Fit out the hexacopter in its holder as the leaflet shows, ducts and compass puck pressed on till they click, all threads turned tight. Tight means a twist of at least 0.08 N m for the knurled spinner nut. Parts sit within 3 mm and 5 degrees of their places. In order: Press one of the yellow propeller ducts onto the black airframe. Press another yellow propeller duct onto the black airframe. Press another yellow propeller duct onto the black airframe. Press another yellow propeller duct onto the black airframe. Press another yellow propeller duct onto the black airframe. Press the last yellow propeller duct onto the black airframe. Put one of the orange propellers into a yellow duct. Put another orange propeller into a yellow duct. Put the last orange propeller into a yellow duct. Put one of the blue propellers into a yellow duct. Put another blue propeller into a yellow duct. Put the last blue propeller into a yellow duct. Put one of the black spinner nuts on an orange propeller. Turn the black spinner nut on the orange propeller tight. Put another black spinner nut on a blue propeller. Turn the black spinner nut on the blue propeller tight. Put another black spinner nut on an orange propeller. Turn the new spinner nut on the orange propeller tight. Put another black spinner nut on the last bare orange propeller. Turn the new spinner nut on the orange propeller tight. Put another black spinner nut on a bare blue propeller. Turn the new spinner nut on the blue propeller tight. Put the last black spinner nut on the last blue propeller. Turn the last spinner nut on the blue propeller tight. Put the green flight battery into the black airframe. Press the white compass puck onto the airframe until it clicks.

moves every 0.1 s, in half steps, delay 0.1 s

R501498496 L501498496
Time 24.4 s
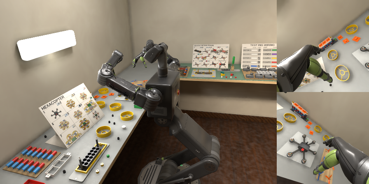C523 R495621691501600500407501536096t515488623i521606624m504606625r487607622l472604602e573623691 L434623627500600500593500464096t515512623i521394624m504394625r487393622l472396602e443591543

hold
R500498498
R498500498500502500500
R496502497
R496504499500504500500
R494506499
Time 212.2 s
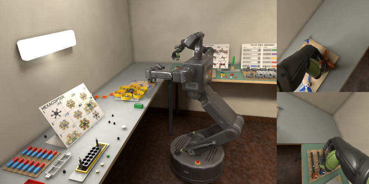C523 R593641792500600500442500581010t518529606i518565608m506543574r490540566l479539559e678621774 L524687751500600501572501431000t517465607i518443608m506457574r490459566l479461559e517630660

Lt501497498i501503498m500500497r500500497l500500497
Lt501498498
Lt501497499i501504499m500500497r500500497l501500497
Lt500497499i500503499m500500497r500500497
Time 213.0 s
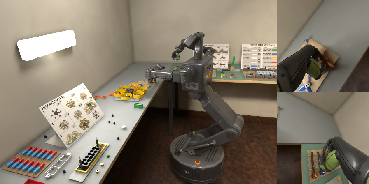C523 R593641792500600500442500581010t518529606i518565608m506543574r490540566l479539559e678621774 L524687751500600500572500431000t518465606i519445607m506457568r490460560l479460554e517630660

L502482498t500499499i500501500m500499498l500499499
L500480498500500500500t500499500i500501500m500499500r500499500l500499501
L500484498r500499501
Li500501500m500500502r500500501
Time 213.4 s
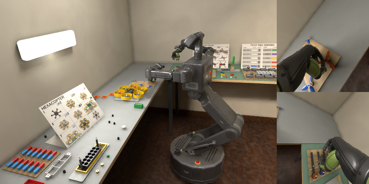C523 R593641792500600500442500581010t518529606i518565608m506543574r490540566l479539559e678621774 L524684751501600500572500431000t518463605i519446607m506456566r490459559l478459553e517628660

Lt500499500i500501500r500500501l501501501
Lt500496501i500503501m500501508r500501507l501502506
Li500502501
Lt500496501m500500505
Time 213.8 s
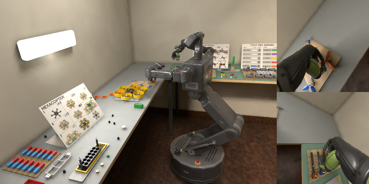C523 R593641792500600500442500581010t518529606i518565608m506543574r490540566l479539559e678621774 L524684751500600500572500431000t518461606i519447607m506457569r490459562l479460556e517628660

hold
Lt500501500i500498500
Lt500507499i499492499
Lt500510499i499490499
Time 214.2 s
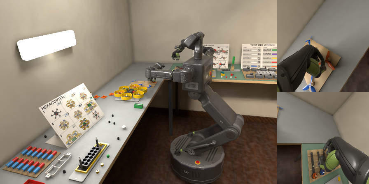C523 R593641792500600500442500581010t518529606i518565608m506543574r490540566l479539559e678621774 L524684751500600500572500431000t518461607i519444608m506457574r490459566l479461560e517628660

hold
hold
hold
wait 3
R515500495500492500500t500501500i500499500 L500474498
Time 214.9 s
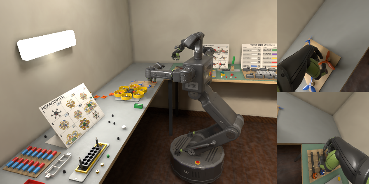C523 R593641792500600500442500581010t518529606i518565608m506543574r490540566l479539559e678621774 L524684751500600500572500431008t517469606i518437608m506457574r490459566l479461560e517628660

R528502491500482500500t500503499i500497499m500500498r500500498l500500498 L501448496500498500500
R532504490500472500500t500501499i500498499m500501500r499500500l500500499 L501422494500494500500
R530504489500464500500t500503499i500497499m500500498r500500498l500500499 L500408492500492500500
R530504489500462500500t500500501i500500501m500500501r500500501l500500501 L493404480500492500500
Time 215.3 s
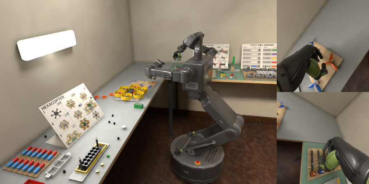C523 R598642791500600500432500573008t518531606i518563607m506543573r490540565l479539558e685622771 L524674751500600500574500432008t517469606i518437608m506457574r490459566l479461560e517622660

R528502491500464500500i500501501 L487408463500490500500
R526502491500464500500 L480420441500490500500
R528502491500464500500 L474438424500490500500
R528504491500464500500 L470458413500490500500
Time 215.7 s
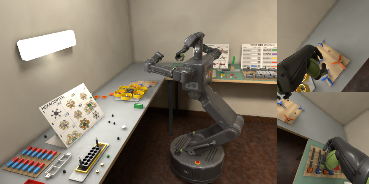C523 R605643789500600500412500548008t518531607i518564608m506543574r490540566l479539559e695624763 L521653741500600500579500438008t517469606i518437608m506457574r490459566l479461560e512610650

R528504491500462500500 L469476407500490500500
R530502493500462500500 L465486402498490500500
R530502493500464500500 L465490402498490500500e472508420
R530504493500464500500e510512490 L467492402500490500500e476508412
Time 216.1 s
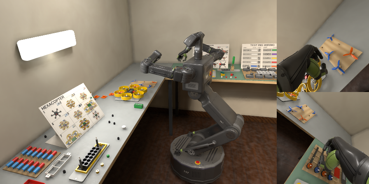C523 R611644788500600500403500525008t518531607i518564608m506543574r490540566l479539559e699625760 L515648723500600501583500444008t517469606i518437608m506457574r490459566l479461560e507608637

R528504491500462500500 L467492402500490498500
R528504491500462500500 L465492402498490498500
R528504493500464498500 L465492402498490500500
R528504493500464498500 L465490402498490500500
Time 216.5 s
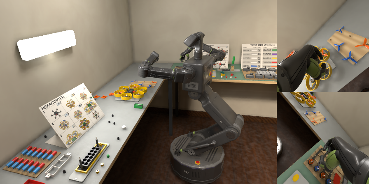C523 R617645787500600500400500497008t518531607i518564608m506543574r490540566l479539559e701627758 L507647702500600501587500451008t517469606i518437608m506457574r490459566l479461560e503610617

R528502493500462500500 L467490402498490500500
R528502493500462500500 L465492402498490500500
R528504493502464500500 L465492404500490500500
R528504493500464498500 L465490402500490500500
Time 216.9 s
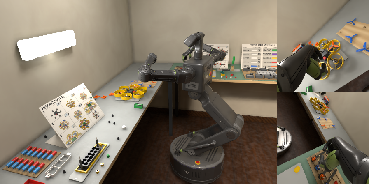C523 R623646785500600500405500469008t518531607i518564608m506543574r490540566l479539559e701627757 L500645680500600500591500457008t517469606i518437608m506457574r490459566l479461560e504611596

R528504491500464498500 L467492402500490500500
R528504493500462500500 L465492404498490500500
R528504493500462500500 L465492404498490500500
R528504493500464498500 L465492404500490500500
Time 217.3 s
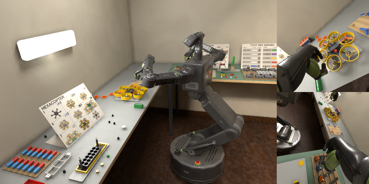C523 R630648784499600500418500443008t518531607i518564608m506543574r490540566l479539559e701627758 L493643659500600500594500465008t517469606i518437608m506457574r490459566l479461560e512615575

R528504493500464498500e493504507 L465492404500490500500
R525504495500464498500e493508507 L468492409500490500500
R525504495500464500500e492500509 L471492417500490500500
R527504495500464500500 L476494434
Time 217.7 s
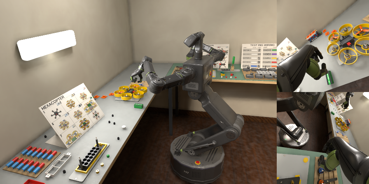C523 R636649783500600500437500423008t518531607i518564608m506543574r490540566l479539559e699628759 L485641638500600501596500472008t517469606i518437608m506457574r490459566l479461560e523619559

R527504495500464498500 L483496452498496500500
R527504495500472498500e502492498 L490496478
R527506495500480498500e512480490
R517502497e510484492 L498500500
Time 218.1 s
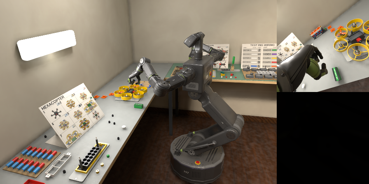C523 R643650781500600501460500408008t518531607i518564608m506543574r490540566l479539559e700626758 L482640627500600500597500475008t517469606i518437608m506457574r490459566l479461560e529621553

R504500499500498500500e505492497
hold
R498498500
hold
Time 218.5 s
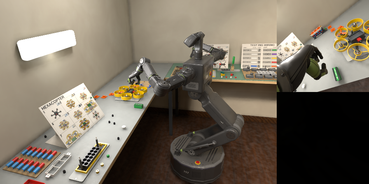C523 R645650781500600501462501407008t518531607i518564608m506543574r490540566l479539559e701625758 L482640627500600500597500475008t517469606i518437608m506457574r490459566l479461560e529621553

hold
L497500504
R498500502
L497502504
hold
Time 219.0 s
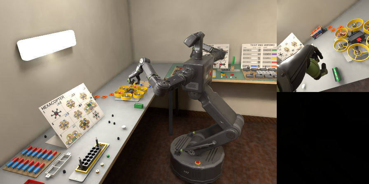C523 R644651781500600501462501407008t518531607i518564608m506543574r490540566l479539559e701625758 L481641627500600500597500475008t517469606i518437608m506457574r490459566l479461560e528621553

hold
R498498500
B500500502
B500499508
B500498516
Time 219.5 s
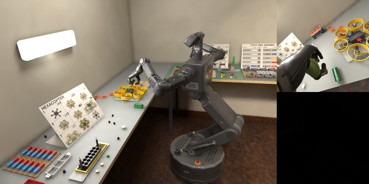C523 R644651781500600501463501407008t518531607i518564608m506543574r490540566l479539559e700625758 L482641627500600500597500476008t517469606i518437608m506457574r490459566l479461560e528621553

L500498500 B499498526
B499497535
B499496543
B500495551
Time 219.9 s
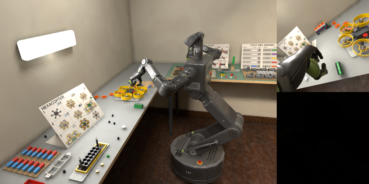C523 R633650784500600501471501404008t518531607i518564608m506543574r490540566l479539559e693625764 L485641615500600500599500485008t517469606i518437608m506457574r490459566l479461560e537621547

B500494558
B499493564
B499493568
B499493573
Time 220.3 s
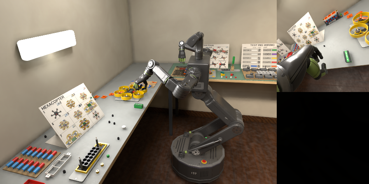C523 R607651786500600501492501400008t518531607i518564608m506543574r490540566l479539559e668625781 L498641590500600500600500506008t517469606i518437608m506457574r490459566l479461560e565621534

B499493576
B499493579
B499492580
B499492579
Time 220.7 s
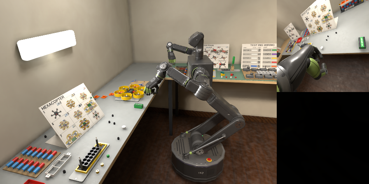C523 R581651782500600500513501401008t518531607i518564608m506543574r490540566l479539559e645625789 L516641568500600500596500527008t517469606i518437608m506457574r490459566l479461560e589621528

B499492579
B499493577
B499493572
B499493567
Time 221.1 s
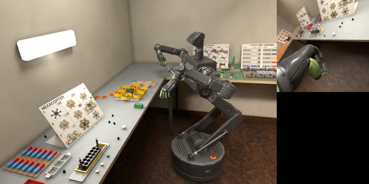C523 R554651772500600500536500407008t518531607i518564608m506543574r490540566l479539559e614625794 L541641549500600500587500549008t517469606i518437608m506457574r490459566l479461560e622621527

B499494563
B500495557
B500495549
B499496542
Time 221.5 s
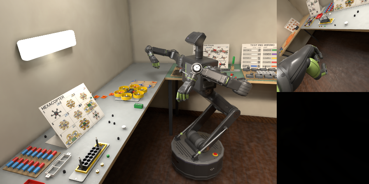C523 R532651758500600500554501416008t518531607i518564608m506543574r490540566l479539559e583625791 L566641537500600500576500565008t517469606i518437608m506457574r490459566l479461560e653621533

B499497534
B500498524
B500498515
B500499507
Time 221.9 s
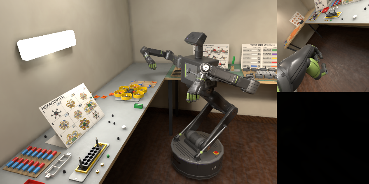C523 R525651752499600500561501421008t518531607i518564608m506543574r490540566l479539559e574625789 L576641534500600500570500571008t517469606i518437608m506457574r490459566l479461560e662621537

hold
hold
hold
hold
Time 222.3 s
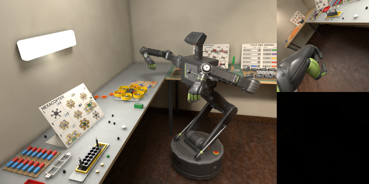C523 R525651752499600500561501421008t518531607i518564608m506543574r490540566l479539559e573625789 L576641534500600500570500572008t517469606i518437608m506457574r490459566l479461560e664621537

R501522496
R501548494
R501572496
R500588498
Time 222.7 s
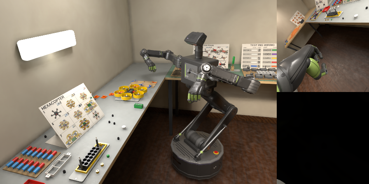C523 R525660751500600501561501421008t518531607i518564608m506543574r490540566l479539559e575624789 L576641534500600500570500572008t517469606i518437608m506457574r490459566l479461560e664621537

R500592498498498500500
R500588498
R498570500500500500500
R498548500
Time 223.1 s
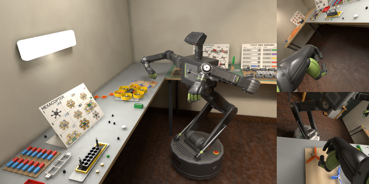C523 R525678751500600500562500421008t518531607i518564608m506543574r490540566l479539559e576624789 L576641534500600500570500572008t517469606i518437608m506457574r490459566l479461560e664621537

R500524500
hold
R500498498
hold
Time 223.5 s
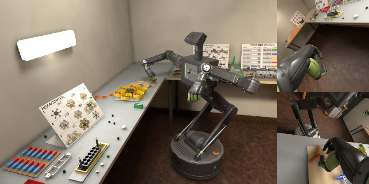C523 R525683751500600500562500421008t518531607i518564608m506543574r490540566l479539559e575624789 L576641534500600500570500572008t517469606i518437608m506457574r490459566l479461560e664621537

hold
R496506501500502500500e498506502
R493514503e496506501
R496516501500502500500e496502501
R496514499e498500502
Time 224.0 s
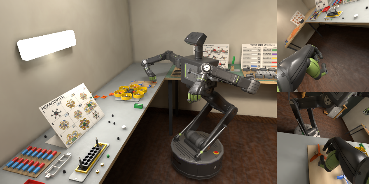C523 R524684751500600500561500421008t518531607i518564608m506543574r490540566l479539559e575624789 L576641534500600500570500572008t517469606i518437608m506457574r490459566l479461560e664621537

R498508500
hold
hold
R500500500
R500502500
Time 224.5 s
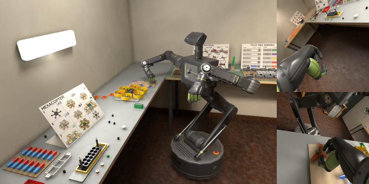C523 R524686751500600500561500420008t518531607i518564608m506543574r490540566l479539559e575624789 L576641534500600500570500572008t517469606i518437608m506457574r490459566l479461560e664621537

R500502500
R500502500
R500502500
R498502500
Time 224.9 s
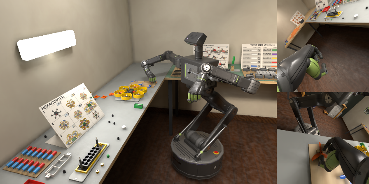C523 R524687752500600500561500421008t518531607i518564608m506543574r490540566l479539559e575624789 L576641534500600500570500572008t517469606i518437608m506457574r490459566l479461560e664621537

R498502498
R500502498
R500498500
hold
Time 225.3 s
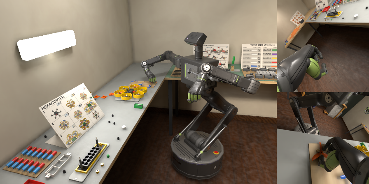C523 R524688752500600500561500420008t518531607i518563608m506543574r490540566l479539559e574624789 L576641534500600500570500572008t517469606i518437608m506457574r490459566l479461560e664621537

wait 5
R500500498
hold
R500502498
hold
hold
Rt500505500i500495501
hold
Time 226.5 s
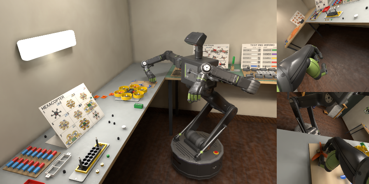C523 R524688751500600500561500420006t518532607i518562608m506543574r490540566l479539559e574624789 L576641534500600500570500572008t517469606i518437608m506457574r490459566l479461560e664621537

Ri500495500
Rt500502500i501495500
Ri501495500
R498500502t500501500i501495500
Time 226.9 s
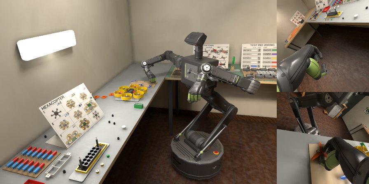C523 R524688751500600500561500420000t518536607i519556608m506543574r490540566l479539559e574624789 L576641534500600500570500572008t517469606i518437608m506457574r490459566l479461560e664621537

Rt500498500i499500500
R498502500t500501498i500499499m500500499
Rt500503497i500498498m500500497r500500497l501500497
hold
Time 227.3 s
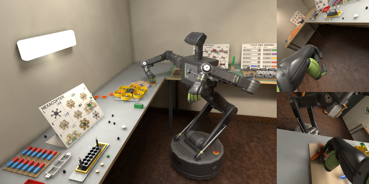C523 R524688752500600500561500420000t517536606i519555607m506543573r490540566l479539559e574624789 L576641534500600500570500572008t517469606i518437608m506457574r490459566l479461560e664621537

Rt501503499i501497499m500500497r500500497
Rm500500497r500500497l500500498
Rm500500497l500500498
Rt500503499m500500497r500500497l500501498
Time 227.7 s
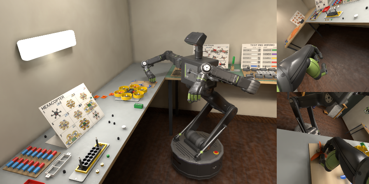C523 R524688751500600500561500420000t518536606i520554607m506544569r490540561l479539555e574624789 L576641534500600500570500572008t517469606i518437608m506457574r490459566l479461560e664621537

Rm500500497l500501498
R500496500
R500492500m500501498r500501498l500501498
R500486500498500500500
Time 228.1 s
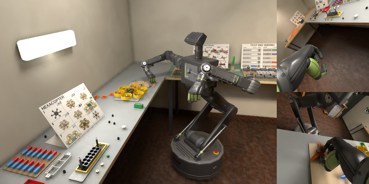C523 R524687752500600500561500420000t518536606i520554607m507544566r490540559l479540553e574624789 L576641534500600500570500572008t517469606i518437608m506457574r490459566l479461560e664621537

R500482500
R500482500i500497499r499502499
hold
hold
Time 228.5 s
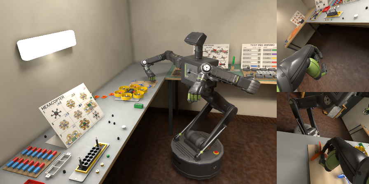C523 R524684752500600499561499420000t518536606i519554607m506545565r490542557l478541552e575624789 L576641534500600500570500572008t517469606i518437608m506457574r490459566l479461560e664621537

hold
R498474500
R498448498502502500500
R499426496502506500500
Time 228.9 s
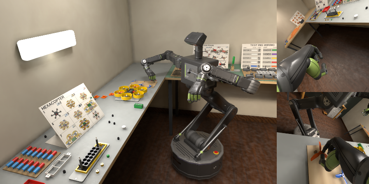C523 R524679752500600500560500420000t518536606i519554607m507545565r490543557l478541552e576624789 L576641534500600500570500572008t517469606i518437608m506457574r490459566l479461560e664621537

R497408493502510500500
R491404482502512500500
R484408464502512500500
R473426440502510498500
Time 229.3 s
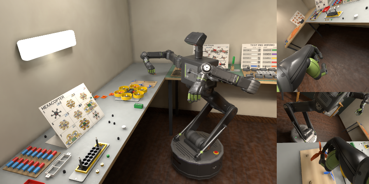C523 R523661749499600501554501416000t518536606i519554607m507545565r490543557l478541552e576624789 L576641534500600500570500572008t517469606i518437608m506457574r490459566l479461560e664621537

R464446422502510498500
R457468413502512500500
R456486406500512502500
R457496404500512502500
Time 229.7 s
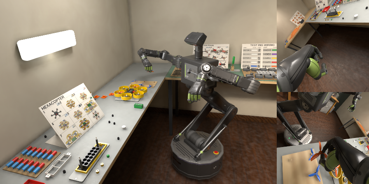C523 R515651731499600502547502412000t518536606i519554607m507545565r490543557l478541552e563623786 L576641534500600500570500572008t517469606i518437608m506457574r490459566l479461560e664621537

R457498404502512502500
R457498404502512500500
R456500406500512500500
R456500406500512502500e436492451 Le500500502
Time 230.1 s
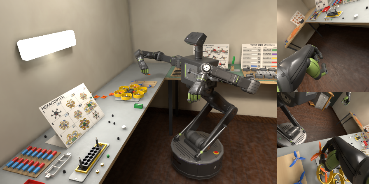C523 R505651710500600504539504408000t518536606i519554607m507545565r490543557l478541552e547623778 L576641534500600500570500572008t517469606i518437608m506457574r490459566l479461560e664621537

R457498404499512504500
R457496404501512504500
R456500406502512502500
R456504406500512502500
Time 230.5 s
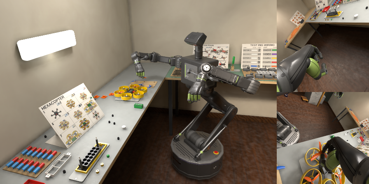C523 R495651689499600505530505405000t518536606i519554607m507545565r490543557l478541552e533622765 L576641534500600500570500572008t517469606i518437608m506457574r490459566l479461560e664621537

R458512409500512502500
R461530415502512502500e459496435
R465550424502510502500
R475566447500510502500
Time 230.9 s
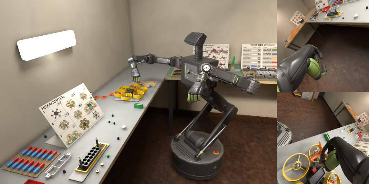C523 R486656669499600506522506403000t518536606i519554607m507545565r490543557l478541552e522621750 L576641533500600500570500572008t517469606i518437608m506457574r490459566l479461560e664621537

R485578471500510502500
R494568491
R500550498500502502500
R502524502
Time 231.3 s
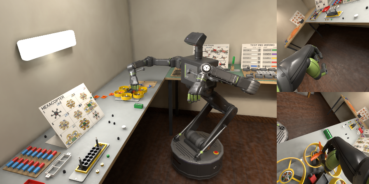C523 R483671663499600507516507402000t518536606i519554607m507545565r490543557l478541552e519626744 L576641533500600500570500572008t517469606i518437608m506457574r490459566l479461560e664621537

R502506502
hold
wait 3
R501498504
hold
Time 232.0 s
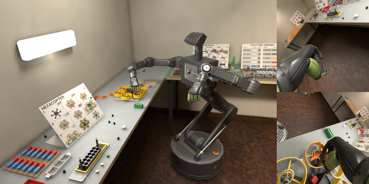C523 R483673663498600507516507402000t518536606i519554607m507545565r490543557l478541552e519627744 L576641533500600500570500572008t517469606i518437608m506457574r490459566l479461560e664621537

hold
R504498503
hold
hold
R500502500
